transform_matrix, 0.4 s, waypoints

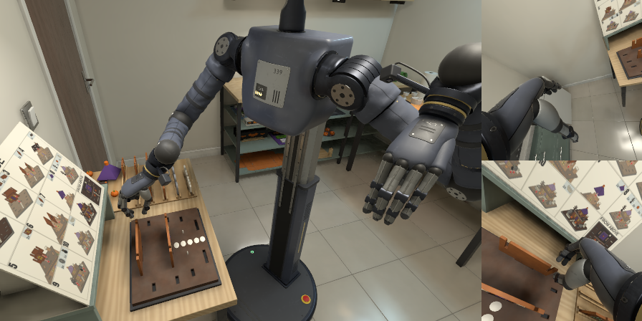R 522 -148 139, 4 -2 -100, 91 -40 5, 22, tips 15 28 124, 23 65 125, 6 65 125, -10 41 63, -22 40 57. L 289 427 447, 0 0 -100, -100 0 0, 96, tips 15 12 123, 21 -106 124, 4 -106 125, -13 -107 122, -28 -104 102. Base. Camera 720 514 731, -58 -61 -54, -73 68 3
right matrix: 0.402 0.915 0.042 0.522 0.916 -0.401 -0.018 -0.148 0.000 0.046 -0.999 0.139; gripper: 0.022; thumb: 0.015 0.028 0.124; index: 0.023 0.065 0.125; middle: 0.006 0.065 0.125; ring: -0.010 0.041 0.063; little: -0.022 0.040 0.057
left matrix: 0.000 -1.000 -0.001 0.289 -1.000 0.000 -0.002 0.427 0.002 0.001 -1.000 0.447; gripper: 0.096; thumb: 0.015 0.012 0.123; index: 0.021 -0.106 0.124; middle: 0.004 -0.106 0.125; ring: -0.013 -0.107 0.122; little: -0.028 -0.104 0.102
base: 0.000 0.000 0.000

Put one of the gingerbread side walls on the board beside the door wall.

right matrix: 0.401 0.916 0.011 0.438 0.916 -0.401 -0.013 -0.283 -0.008 0.015 -1.000 0.135; ring: -0.010 0.041 0.066; little: -0.021 0.040 0.058
left matrix: 0.000 -1.000 0.000 0.288 -1.000 0.000 -0.001 0.426 0.001 0.000 -1.000 0.448
